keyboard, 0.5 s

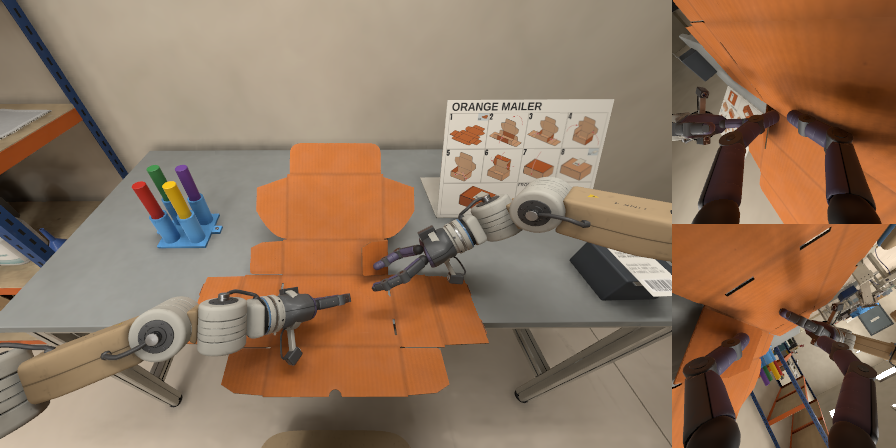R 87 450 307, -85 51 -17, -15 -52 -84, 80, tips 0 -49 146, 0 48 147. L 7 497 281, 72 51 46, -67 68 29, 8, tips 0 12 145, 0 -13 147. Base. Head 0 45. Camera 1300, 0 71 71, 100 0 0

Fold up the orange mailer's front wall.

R> d65 r16 s42 k6 e10 x1 thumb 0 2 0 L> d2 r1 w2 k8 e1 j3 z19 thumb 0 2 -1
